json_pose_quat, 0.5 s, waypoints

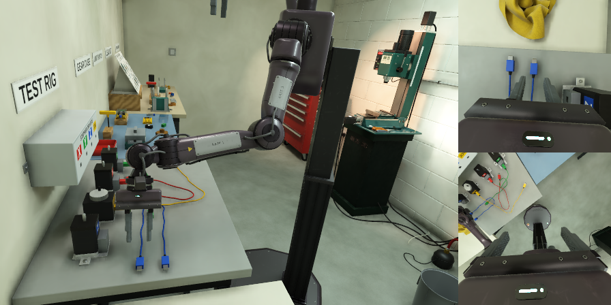R 375 24 644, 0 0 -100, 0 -100 0, 110. L 341 647 64, -20 37 -91, 88 48 1, 38. Base. Camera -16 1173 559, 23 -90 -37, -95 -28 8
{"right": {"position": [0.375, 0.024, 0.644], "rotation": [0.001, 1.000, 0.000, -0.001], "gripper": 0.110}, "left": {"position": [0.341, 0.647, 0.064], "rotation": [0.183, -0.499, -0.840, -0.112], "gripper": 0.038}, "base": [0.000, 0.000, 0.000]}

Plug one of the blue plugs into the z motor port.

{"right": {"position": [0.376, 0.024, 0.643], "rotation": [0.000, 1.000, 0.000, -0.001]}, "left": {"position": [0.329, 0.657, 0.058], "rotation": [0.184, -0.490, -0.845, -0.110]}}
